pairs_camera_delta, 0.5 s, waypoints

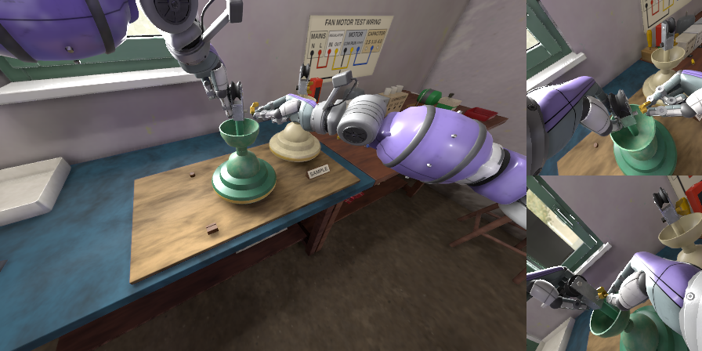R -10 -148 426, -97 17 16, 1 -67 74, 0, tips 16 40 124, 18 52 126, 6 45 63, -10 43 56. L -81 -154 410, 21 71 67, 14 66 -74, 0, tips 15 -36 124, 18 -58 126, 7 -45 62, -10 -43 56. Base. Camera 421, 0 -74 -67

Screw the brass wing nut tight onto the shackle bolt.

R: position x=-3 y=+2 z=-1 rotation rx=+0.0 ry=+5.0 rz=+1.9 grip=+1 thumb thumb_x=+4 thumb_y=+21 thumb_z=-9 index index_x=+3 index_y=-22 index_z=-11 middle middle_x=+0 middle_y=+0 middle_z=+0 ring ring_x=+0 ring_y=-1 ring_z=+1 | L: position x=+1 y=+0 z=-1 rotation rx=+0.0 ry=+0.1 rz=+0.0 thumb thumb_x=+5 thumb_y=-18 thumb_z=-6 index index_x=+2 index_y=+20 index_z=-8 middle middle_x=+0 middle_y=+0 middle_z=+0 ring ring_x=+0 ring_y=+1 ring_z=+0 | base forward=+0 left=+0 turn_left=+0.0
